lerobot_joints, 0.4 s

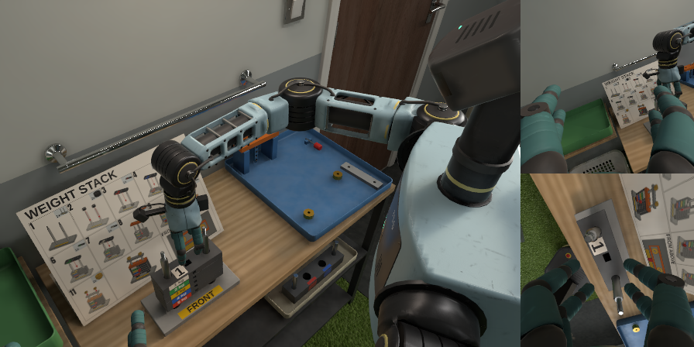R joints 86 13 -90 78 -94 88 -66, 503 -4 199, 2 1 -100, 66 -75 1, 53, tips 18 -41 131, 19 28 131, -19 31 131, -19 -26 131. L joints 4 20 45 129 -89 83 -142, 444 323 416, 77 -63 -7, -62 -72 -32, 112, tips 19 66 131, 19 -66 131, -19 -66 131, -19 66 131. Torso joints 681. Base. Camera 190 451 871, 24 -71 -66, -94 -34 3
{"right_j1.pos": 86.2, "right_j2.pos": 12.9, "right_j3.pos": -90.1, "right_j4.pos": 77.8, "right_j5.pos": -94.2, "right_j6.pos": 87.5, "right_j7.pos": -66.0, "right_grip.pos": 48, "right_thumb_x.pos": 18.4, "right_thumb_y.pos": -41.5, "right_thumb_z.pos": 131.4, "right_index_x.pos": 18.6, "right_index_y.pos": 28.2, "right_index_z.pos": 131.5, "right_middle_x.pos": -18.6, "right_middle_y.pos": 31.2, "right_middle_z.pos": 131.2, "right_ring_x.pos": -18.6, "right_ring_y.pos": -25.8, "right_ring_z.pos": 131.5, "left_j1.pos": 4.1, "left_j2.pos": 19.8, "left_j3.pos": 45.3, "left_j4.pos": 129.0, "left_j5.pos": -88.9, "left_j6.pos": 82.7, "left_j7.pos": -142.1, "left_grip.pos": 100, "left_thumb_x.pos": 18.5, "left_thumb_y.pos": 66.1, "left_thumb_z.pos": 131.0, "left_index_x.pos": 18.6, "left_index_y.pos": -66.1, "left_index_z.pos": 131.0, "left_middle_x.pos": -18.6, "left_middle_y.pos": -66.1, "left_middle_z.pos": 131.0, "left_ring_x.pos": -18.6, "left_ring_y.pos": 66.2, "left_ring_z.pos": 131.0, "t1.pos": 681.1, "forward.pos": 0.0, "left.pos": 0.0, "turn_left.pos": 0.0}

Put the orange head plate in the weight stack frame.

{"right_j1.pos": 86.6, "right_j2.pos": 37.0, "right_j3.pos": -91.6, "right_j4.pos": 111.8, "right_j5.pos": -103.7, "right_j6.pos": 82.1, "right_j7.pos": -58.8, "right_grip.pos": 20, "right_thumb_x.pos": 18.4, "right_thumb_y.pos": -29.2, "right_thumb_z.pos": 130.3, "right_index_x.pos": 18.6, "right_index_y.pos": 14.3, "right_index_z.pos": 127.8, "right_middle_x.pos": -18.6, "right_middle_y.pos": 13.5, "right_middle_z.pos": 128.2, "right_ring_x.pos": -18.6, "right_ring_y.pos": -12.0, "right_ring_z.pos": 127.3, "left_j1.pos": 4.1, "left_j2.pos": 19.8, "left_j3.pos": 45.3, "left_j4.pos": 129.1, "left_j5.pos": -88.9, "left_j6.pos": 82.7, "left_j7.pos": -142.0, "left_grip.pos": 100, "left_thumb_x.pos": 18.5, "left_thumb_y.pos": 66.1, "left_thumb_z.pos": 131.0, "left_index_x.pos": 18.6, "left_index_y.pos": -66.2, "left_index_z.pos": 131.0, "left_middle_x.pos": -18.6, "left_middle_y.pos": -66.2, "left_middle_z.pos": 131.0, "left_ring_x.pos": -18.6, "left_ring_y.pos": 66.2, "left_ring_z.pos": 131.0, "t1.pos": 681.0, "forward.pos": 0.0, "left.pos": 0.2, "turn_left.pos": 0.0}
